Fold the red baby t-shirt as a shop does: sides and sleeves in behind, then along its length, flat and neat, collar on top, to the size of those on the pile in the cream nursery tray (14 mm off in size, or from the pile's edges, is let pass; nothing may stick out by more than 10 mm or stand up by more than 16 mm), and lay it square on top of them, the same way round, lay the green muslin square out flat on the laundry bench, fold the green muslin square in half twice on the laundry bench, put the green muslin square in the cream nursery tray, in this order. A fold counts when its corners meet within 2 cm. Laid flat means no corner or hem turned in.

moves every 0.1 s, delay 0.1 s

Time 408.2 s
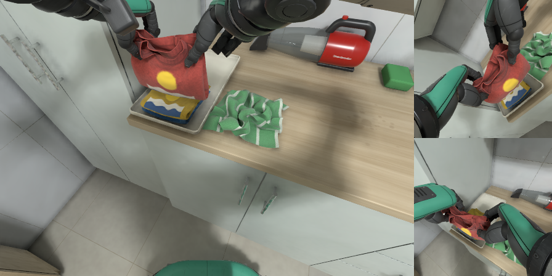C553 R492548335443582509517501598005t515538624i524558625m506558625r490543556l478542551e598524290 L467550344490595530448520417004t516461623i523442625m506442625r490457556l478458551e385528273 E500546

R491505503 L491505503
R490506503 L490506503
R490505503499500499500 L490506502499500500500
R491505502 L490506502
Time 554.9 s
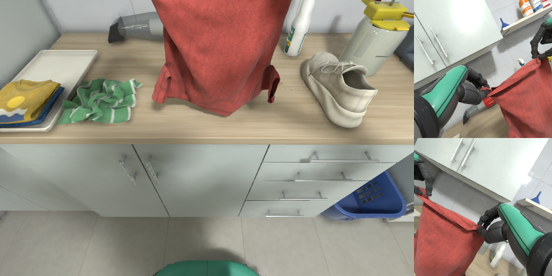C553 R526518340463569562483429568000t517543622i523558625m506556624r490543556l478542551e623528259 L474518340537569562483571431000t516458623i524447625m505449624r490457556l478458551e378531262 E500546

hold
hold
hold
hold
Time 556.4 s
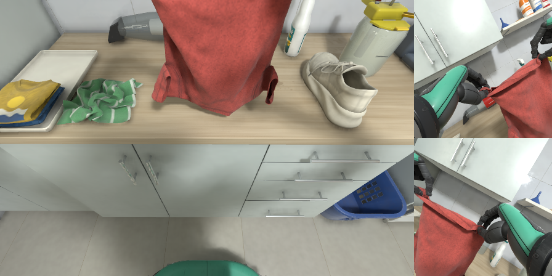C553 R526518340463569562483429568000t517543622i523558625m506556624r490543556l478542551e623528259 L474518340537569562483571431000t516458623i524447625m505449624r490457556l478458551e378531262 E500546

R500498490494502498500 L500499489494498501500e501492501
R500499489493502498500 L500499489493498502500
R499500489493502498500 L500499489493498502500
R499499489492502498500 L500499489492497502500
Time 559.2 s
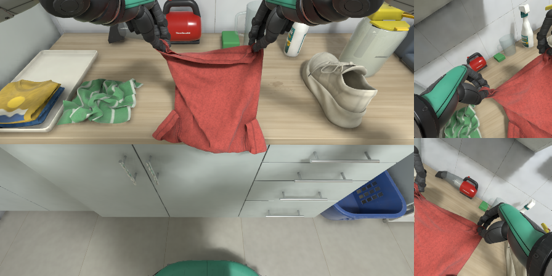C552 R526555358477594523490474596000t517543622i523558625m506555624r490543556l478542551e612532277 L474555358523594524490527404000t516458623i524447625m505449623r490457556l478458551e389536279 E500546

R500518519498500500500 L500518519
R501518518e492503508 L500517518499500500500
R500517516499500500500 L500517517498500500500
R500515515499500500500 L500516515
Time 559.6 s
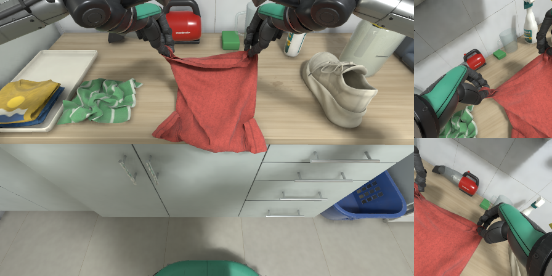C553 R526563366477595521489476597000t517543622i524557625m506555624r490543556l478542551e608535281 L474563366523595521490524403000t516458623i524447625m505449623r490457556l478458551e392537282 E500546

R500515514498500499500 L500515513499500500500
R500513513 L500513513
R500512511499501500500 L500512512499499500500
R500511509 L500510509
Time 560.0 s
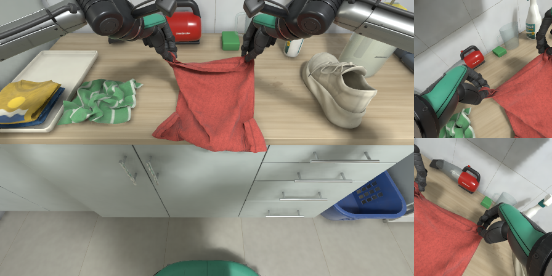C552 R526570373478596519489479597000t517543622i524557625m506555624r490543556l478542551e605537284 L474570373523595519490522403000t516458623i524447625m505449623r490457556l478458551e396540285 E500546

R500506506500500500500 L500506505500500500500
hold
hold
hold
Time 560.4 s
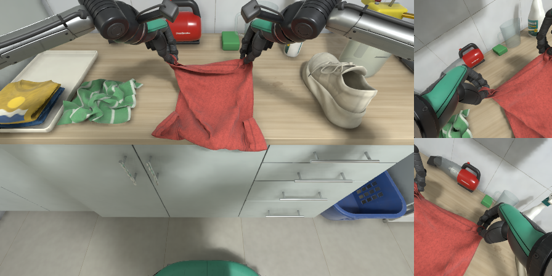C552 R526573376477596518490479597000t517543622i524557625m506555624r490543556l478542551e603538286 L474573376523596518490521403000t516458623i524447625m505449623r490457556l478458551e397541286 E500546

hold
R500505502499500500500 L500504502499500500500
R500510504498500500500 L500510505498500500500
R500514506498500500500 L500514507498500500500
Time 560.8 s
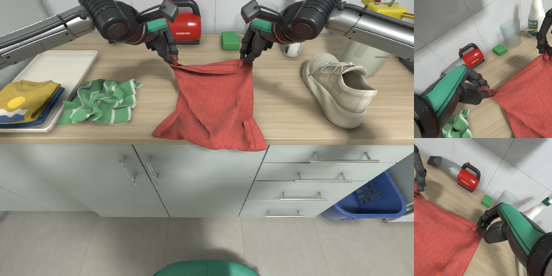C552 R526573376477596518490480597000t517543622i524557625m506555624r490543556l478542551e603538286 L474573376523596518490520403000t516458623i524447625m505449623r490457556l478458551e397541287 E500546

R500516508497500500500 L500516508497500500500
R500518508497500500500 L500517508497500501500
R501518508497500499500 L500518508497500501500
R501518508497500499500e493502506 L500518508497500500500
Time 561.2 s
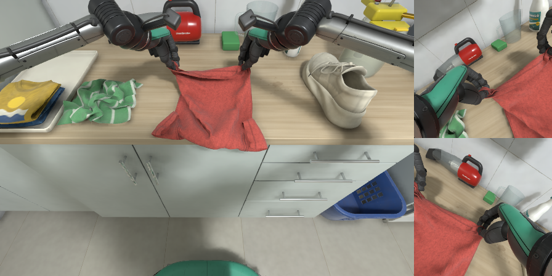C552 R526581379477597513489484598000t517543622i524557625m506555624r490543556l478542551e601540288 L474580379522597513490516402000t516458623i524447625m505449623r490457556l478458551e400543288 E500546

R500516508497500500500 L500517507497500500500e507503505
R500514507498500500500 L500515506
R501511505498500500500 L499510506499500500500
R500507502
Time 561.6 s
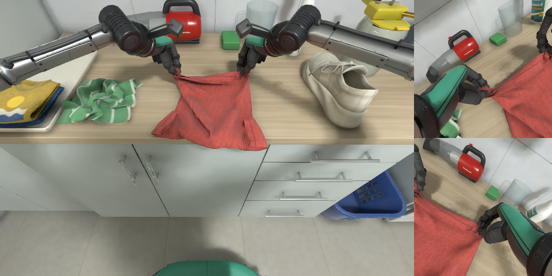C553 R526588382478597509489488599000t517543622i524557625m506555624r490543556l478542551e597541290 L474588382522597510490512401000t516458623i524447625m505449623r490457556l478458551e403545290 E500546

L500501500
hold
hold
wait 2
B504500500
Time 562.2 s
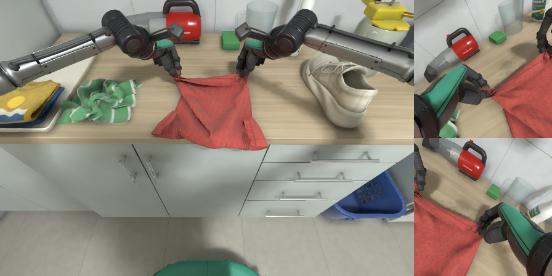C553 R526589383478597508489490599000t517543622i524557625m506555624r490543556l478542551e596542291 L474590383522597509490511401000t516458623i524447625m505449623r490457556l478458551e404546291 E500546

L500499500 B512500500
B519500500
B525500500
L500502503499500500500 B529500500
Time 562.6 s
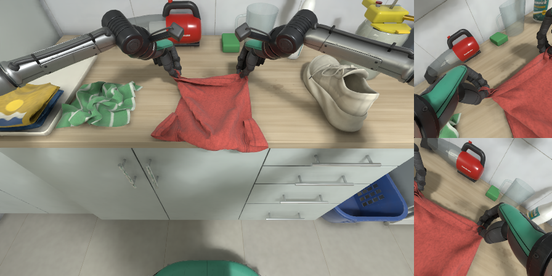C552 R526589383478597508489489599000t517543622i524557625m506555624r490543556l478542551e596542292 L474589383522597509490512401000t516458623i524447625m505449623r490457556l478458551e404546292 E500546

B531500500
B529500500
B525499500
B520499500
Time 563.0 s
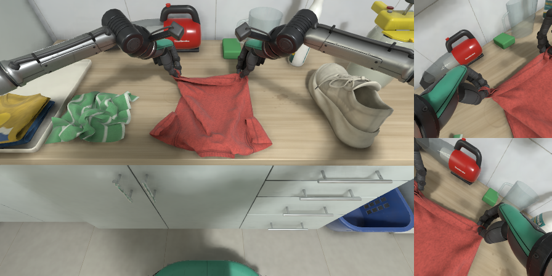C553 R526590383478597508489490599000t517543622i524557625m506555624r490543556l478542551e596542290 L474590383522597508490510401000t516458623i524447625m505449623r490457556l478458551e404545290 E500546

B513500500
hold
hold
hold
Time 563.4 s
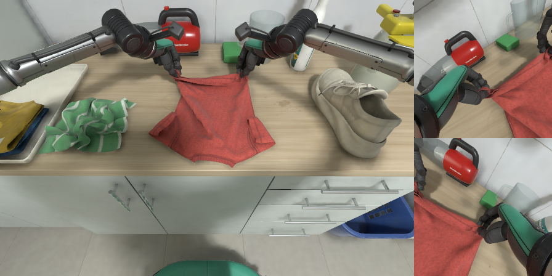C553 R526590383478597507489490599000t517543622i524557625m506555624r490543556l478542551e596542290 L474590383522597508490510401000t516458623i524447625m505449623r490457556l478458551e404545290 E500546

hold
hold
hold
hold
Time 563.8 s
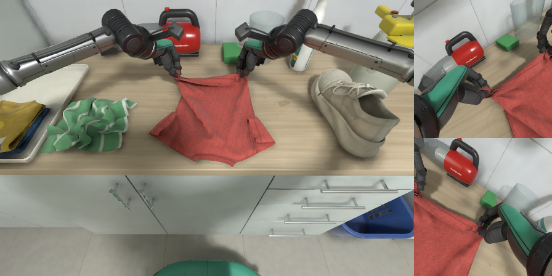C553 R526589383478597508489490599000t517543622i524557625m506555624r490543556l478542551e596542291 L474589383522597508490511401000t516458623i524447625m505449623r490457556l478458551e404546291 E500546

hold
R500501501498500500500 L500500501498500500500
R500503504495500499500 L500503503495500501500
R500504506493500499500 L500504504493500501500
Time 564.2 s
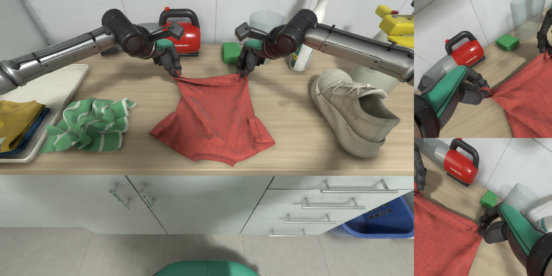C552 R526590383478597507489491599000t517543622i524557625m506555624r490543556l478542551e596542291 L474590383522597507490509401000t516458623i524447625m505449623r490457556l478458551e405545291 E500546

R500504506492500499500 L500504504493500501500
R500504506492500499500 L499504504492500501500
R501504506492500499500 L499504504491500501500
R501504507491500499500 L500505505491500502500
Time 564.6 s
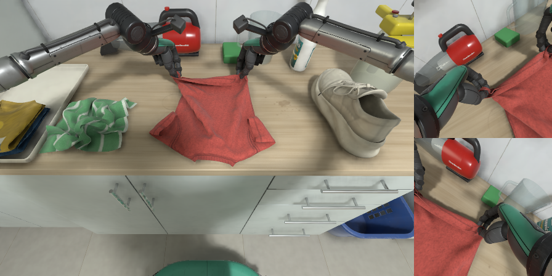C553 R526592385480598495489502599000t517543622i524557625m506555624r490543556l478542551e590542294 L474592384521598496490498401000t516458623i524447625m505449623r490457556l478458551e409545294 E500546

R500505507491501499500 L500505506491500502500
R500505507492501498500t500513495 L499505506492500501500
R501504506493500498500 L499504504492500501500
R500503505493500499500 L499503503493500501500
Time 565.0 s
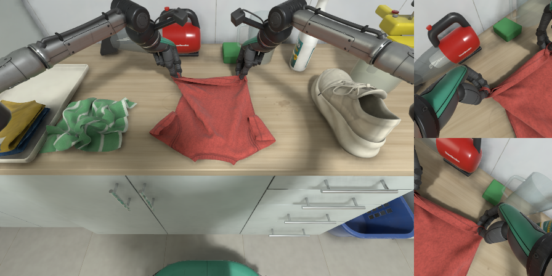C553 R527594388481597482490516598000t517543622i524557625m506555624r490543556l478542551e582541298 L474594386519597482490484402000t516458623i524447625m505449623r490457556l478458551e417544298 E500546

R500503504495500500500 L500503503495500501500
R500501502497500500500m500493497
hold
hold
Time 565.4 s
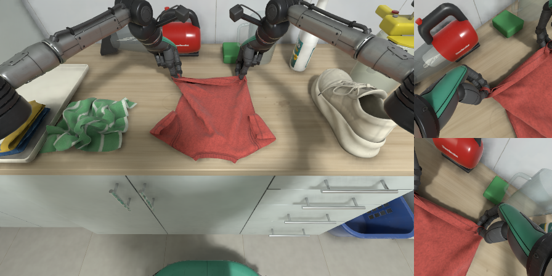C553 R527595389482595474490524596000t517543622i524557625m506555624r490543556l478542551e575541301 L474596387518595475490476403000t516458623i524447625m505449623r490457556l478458551e423544300 E500546

hold
R501500500507500500500 L499500500507499499500
R501500501513501501500t500508497i498493498m500496498r500499502l501499501 L499500500513499499500t501490496i498506498m501503499r500501502l500501501
R500499499514501502500t499499500i499498499m500501500r500499503l501497503 L500500499514500499500t500500499i499499500m501496501r500502505l501502505
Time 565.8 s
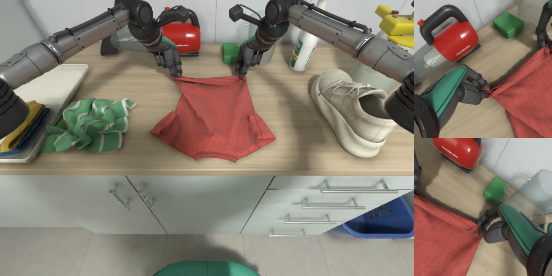C553 R527595389482596478490520597000t517542622i524557625m506555624r490543556l478542551e577542300 L473595387519596479490481402000t516458623i524447625m505449623r490457556l478458551e421544299 E500546

R499498499512500502500t498492502i500503500m500505501r500498508l500498505 L501499500512500498500t499505501i500496500m501494502r500504507
R500500500511500501500t498489502i500505500m500507501r500498507l500499504e516500493 L500500501510499498500t499510502i500491500m500489502r500502507l501502507e486501493
R500500501510500501500t498490502l500500503 L500501501509499499500t499508502i500494500m500494501l500501504
R500499501508500501500t499493501i500504501m500505501r500499503 L500500501508500499500t500508501i500493500m500493500r500499503
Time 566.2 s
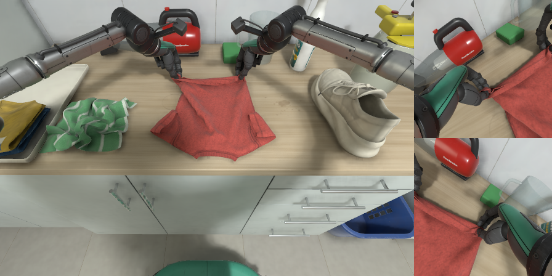C552 R527595390480598497490501600008t516536624i524559625m506559625r490541563l478540556e586543296 L473596389520598497491499400004t515462624i524443625m506443625r490460563l479461556e412546296 E500546

R500500501508500501500t500497500i500502500m500502500r500500502l501500502 L500500501508501499500t500502500i500499500m500499500r500500502l500500501
R500500501509500501500t500498500i500503500m500503500 L500499501509501499500t500504500i500496500m500496500
R500500500509500501500i500501500m500501500l500500502 L499499501509500499500t500501500i500499500m500499500
R500499500509499501500t500498500i500502500m500502500 L499500501509500499500t500504500i500497500m500497500
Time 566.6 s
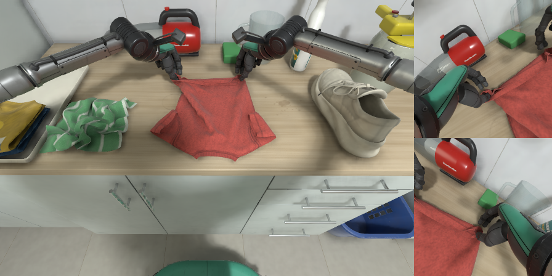C553 R527595392479597510491488599018t515530624i523563625m506564625r490540566l479540558e590544294 L473595390521597510491512401016t515469625i524438625m506438625r490460566l479461559e409547293 E500546

R501500501510499501500t500498500i500502500m500502500l500500501 L499500501510501499500t500502500
R500499502509499502500t500498500 L500499502509501498500t500503500i500497500m500497500
R500500502506499501500 L499500502506501499500
Ri500501500 L499500502
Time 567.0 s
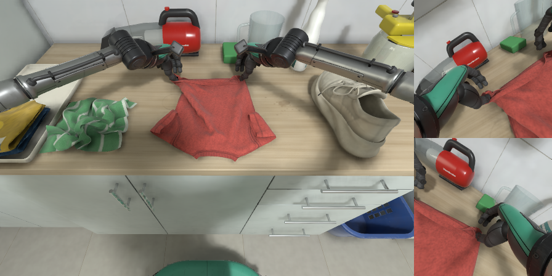C553 R527595393477594523490474596023t515528625i524566625m506566625r490540566l478540559e594547291 L473595391523594523490526404022t515472625i524435625m506435625r490460566l479461559e405550290 E500546

R500500500501500500500 L499500501501500500500
hold
hold
R502494500500500501500 L499494499500500499500
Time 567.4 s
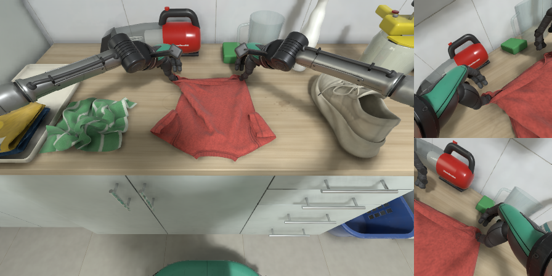C553 R527595393476594526489471595024t515527625i524567625m507566625r490540566l478540559e594547291 L473595392523594526490529405025t515473625i524433625m506433625r490460566l479461559e405551290 E500546

R503489500 L497489499
R503488499500500501500 L497488499501500499500
R502489498500499501500i500499500 L498490499i500501500m500501500
R501491498499499502500 L499491498498501498500
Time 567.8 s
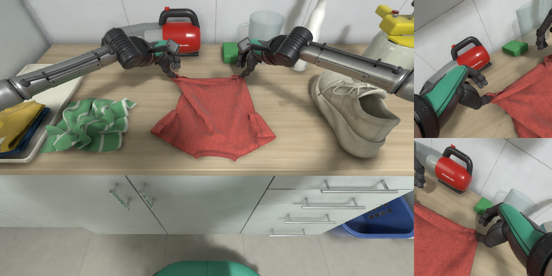C553 R528592393475593526490471595024t515527625i524567625m507566625r490540566l478540559e595546290 L472592391524593526490529405025t515473625i524433625m506433625r490460566l479461559e404550289 E500546

R500493498497499502500t500501500m500499500 L500493498496501498500t500499500
R500496497496499502500 L500496498495501498500
R499498495495499502500m499500500e501493501 L501498497494501498500t500498500
R497499494495500502500i500499500m500499500 L503498496494501498500i500501500m500501500e501493503
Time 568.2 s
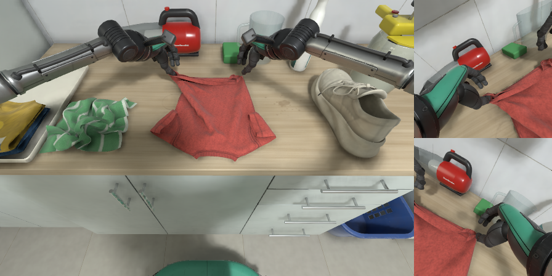C553 R528589392472594522489474596023t515528625i524566625m506566625r490540566l478540559e596545290 L472589390527594522490525404023t515472625i524434625m506434625r490460566l479461559e403548289 E500546

R496499492496500502500m500499500 L505498494494501498500i500502500m500502500
R494499490496499503500t501505499i500498500m500498500r500500499 L506498492494501497500t500495499m500502499r500500499
R493499489496499504500t500502500r500499500 L507498491495500496500t500499500i500502500m500502500r500499500
R491499487496499504500t501506499i500497499m500498499r500500499 L509499489496500496500
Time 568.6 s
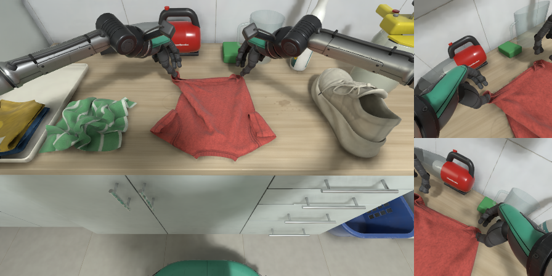C553 R526588388469594515489480597021t515529624i524565625m506565625r490540566l478540559e597543290 L474588387531594512489517402020t515470625i524436625m506436625r490460566l479461559e403546290 E500546

R489500486496499505500t500500501i500498500m500498500r500500501 L510500488496501496500t499500500i500502500
R487500484496499505500t500504499i500498499m500498499r500501500 L511499487497501495500t500496499m500501500
R487500483496500505500t500499500i500500501m500499500 L513500485497500494500t500498500i500502500m500502500r500501500
R486500482496500506500t500503499i500499500m500499500 L514500484498500494500t501496499m500502499
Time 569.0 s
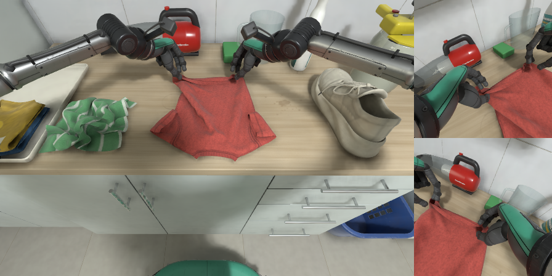C553 R521588382462592509489485598015t515532624i524562625m506562625r490540566l478540559e598544289 L478588382538592507489512401016t515469624i524438625m506437625r490459566l479461559e403546289 E500546

R486500483497499506500t500507498i500497499m500497499r500500498l501500499 L513499485499501495500t500501500i499500500m501500500
R491500489498499503500t500501500i500499500m500501500r500499500l501499500 L508499490500501496500i499500500m501500500
Rt500497501m500500501 Li500500501m500500501
Rr500500501 Li501500500
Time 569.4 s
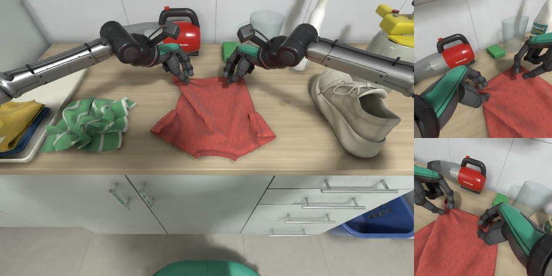C553 R515588375456589505489489599008t515537623i524560625m506560624r490540565l479539559e600545287 L484588376545589505490511401014t515467624i523438625m507438625r490460566l479461559e401548288 E500546

R500500500
hold
hold
R504504499501502500500i500499500m500499500 L503504499500498500500t500499500i500501500m500502499
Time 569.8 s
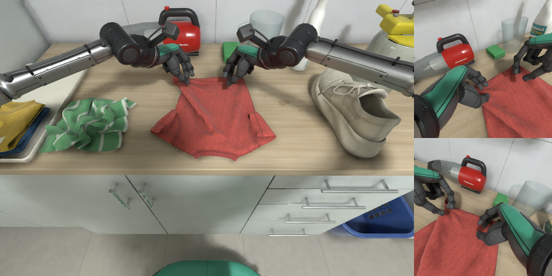C553 R515588375456589505489489599014t515533624i524561625m506561626r490540566l479539559e600545287 L484588376545589505490511401014t515468624i524439625m506439626r490460566l479461559e401548288 E500546

R507508499501503500500t500501500 L506508497501496500500t501494499i499503499m500504498r500499499l500499499
R508509498502504501500 L507509496502496500500t500499500i500501500m500502499r500499500l501500500
R506508498502503501500e505501495 L506508497503497500500t500494498i499503499m500503499r500500499l500500499
R504508498503502500500 L504507498503498500500t499502501i500499501m500498501r500500501l500500501
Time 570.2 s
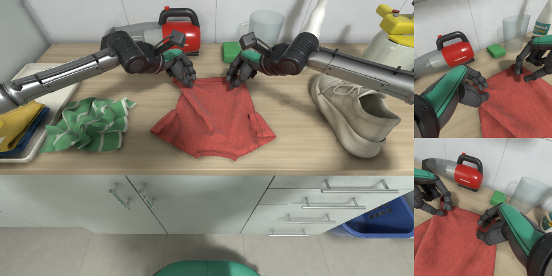C553 R518592375455589509494487599012t515533624i524560625m506561626r490540566l479539559e601547286 L486591376544589509494513401009t515465624i524440625m506441624r490459566l479461559e401550287 E500546

R503506499503502500500 L502506498502498500500
R501507499503501500500 L501507498502499500500
R500506499503500500500 L501505499502500500500
R500505499503500500500 L500505500502500500500
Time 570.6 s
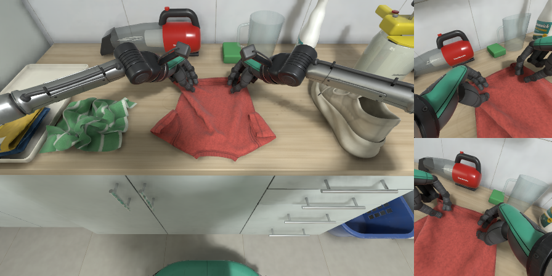C553 R519595375456589514496483598012t515533624i524560625m506560626r490540566l479539559e603548284 L487595375544589513496517401012t515467624i523439626m506440625r490460566l478461560e402553287 E500546

R500504499503500500500 L500505500
R500505499503500500500 L500504499502500500500
R500504499504500500500 L500503499
hold
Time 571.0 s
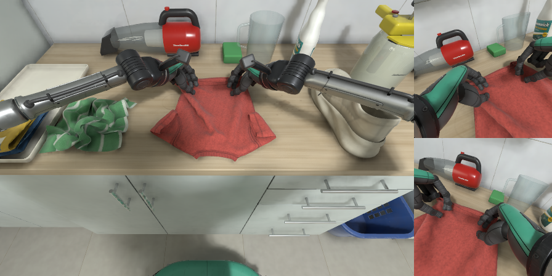C553 R519597374456588518496478597012t515533624i524560625m506560625r490540566l479539559e603550283 L487597375544588516496519402012t514467624i523439626m506440625r490459566l478461560e402554286 E500546

R500501500t500497500i500503500m500503500 Lt501502500i500498500m500498500
R500500502498501500500t499495500 L500500502498499500500t501503500m500497500e501495503
R500500504495501500500 L500501504496499500500t500502500m500498500
R500501505495501500500t499492500i500505500m500505500 L500500505496499500500t500505500i500496500m500495500
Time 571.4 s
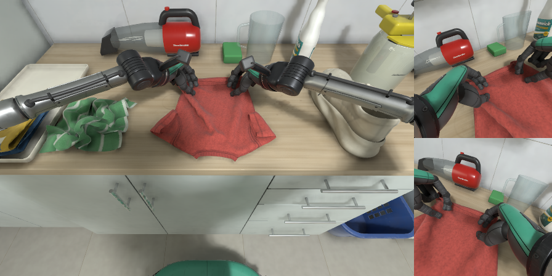C553 R519597375456588518497479598016t515531624i524563625m506563625r490540566l479539559e603551283 L487597376544589515497518402016t515469624i523438626m506438625r490459566l478461560e402554287 E500546

R500500505496501500500t499494500i500503500m500503500 L500500504496499500500t500502500i500498500m500498500
R500500505497501500500t499489500i500507500m500507500 L500500504497500500500t500507500i500493500m500494500
R500501505497500500500t499493500i500502500m500502500 L500500504498500500500t500502500i500498500m500499500
R500501505497500500500t500489500i500507500m500507500 L500500505498499500500t500506500i500494500m500494500
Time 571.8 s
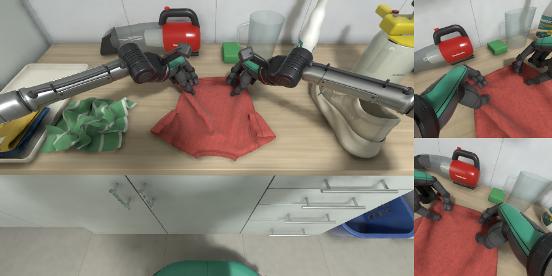C553 R519597377456589513498484599029t515524624i524568625m506568625r490540566l479539559e601549285 L487597377544589510498512401025t515473625i524433626m506433625r490459566l478461560e404552288 E500546

R500500504498501500500t499493500i500503500m500503500 L500500505497499500500t500501500i500499500m500499500
R500500505498501499500t499488500i500508500m500508500 L500500505t500506500i500494500m500493500
R500501505t499493500i500503500m500503500 L500500504498500500500t500501500i500499500m500499500
R500501505499500500500t499489500i500508500m500508500 L499499505t500507500i500494500m500494500
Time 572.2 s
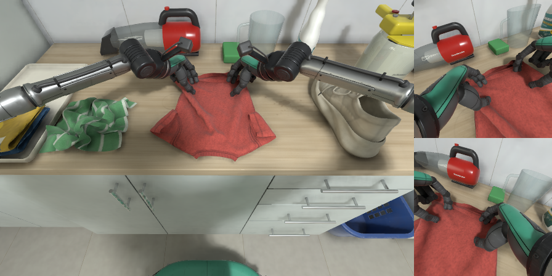C553 R519597379456589510498488599045t515515624i524575626m506575626r490540566l479539559e599549287 L487597379544589508499509400034t515477625i524429626m506428625r490459566l478461560e406552290 E500546

R500501505498500500500t499493500i500503500m500503500 L500499505498500500500t500501500i500499500m500499500
R500501505t499489500i500508500m500508500 L500500505t500507500i500494500m500494500
R500501505499500500500t498494500i500503500m500503500 L500500505499500500500t500501500i500499500m500499500
R500501505t498490499i500508500m500508500 L500500505499499500500t500506500i500494500m500494500
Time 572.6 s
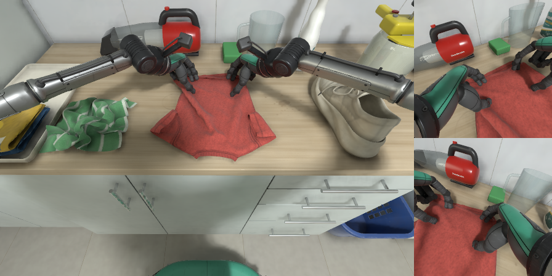C553 R519597381456590507498491600059t516507624i524581626m506581626r490540566l479539559e597548289 L487597381544590505499507400043t515482625i524424626m506424625r490459566l478461560e408551291 E500546

R500501505499501500500t498494500i500504500m500504500 L500500505t500501500i500499500m500499500
R500501505t498490499i500508500m500509500 L500500505499500501500t500506500i500494500m500494500
R500500505t498493500i500505500m500505500 L500500506t500501500i500499500m500499500
R500500506500500500500t498490499i500509500m500509500 L500500506499500500500t500507500i500493500m500494500
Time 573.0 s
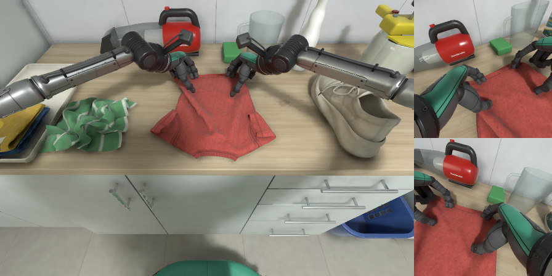C553 R519597383456590506499493600075t515498624i524589626m506589626r490540566l479539559e595548290 L487597384544590504499505400051t515486625i524420626m506420625r490459566l478461560e409551292 E500546

R501500506t498487497i500510500m500513499e496496504 L500499505t500510500i500490500m500490500
R501500503500500500500t498488497i500509500m500514499 L500499503t500516500i500485500m500484500
Rt499493498i500505500m500511499 Lt500515500i500485500m500485500
Rt500498500i500502500m500502500
